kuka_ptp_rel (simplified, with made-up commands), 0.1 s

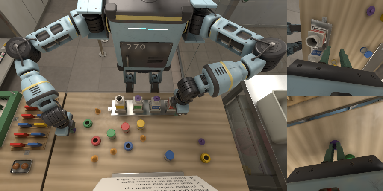R joints 87 63 -104 94 -98 68 -56, 432 -404 23, 0 -1 -100, -100 0 0, 11. L joints 114 37 -114 118 94 -72 -12, 374 152 156, 0 0 -100, 100 1 0, 30. Torso joints 514. Base. Camera 678 -50 863, -48 5 -88, 2 100 4

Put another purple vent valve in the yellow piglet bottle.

R: PTP_REL {A1 0.01, A2 -0.01, A3 0.00, A4 -0.02, A5 0.08, A6 0.10, A7 -0.03}
R: GRIP(8.0)
L: PTP_REL {A1 -0.99, A2 1.60, A3 -0.84, A4 -2.28, A5 -0.55, A6 0.60, A7 -1.87}
